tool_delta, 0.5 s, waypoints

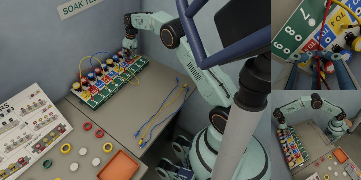R -64 725 896, -14 99 -3, -90 -11 41, 4, tips 0 -9 145, 8 6 144, -9 6 146. Base. Camera 781, -2 76 65, 100 3 0

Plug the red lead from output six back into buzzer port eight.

R501501490501501500508t500519489i479487485m526485481 B500500500
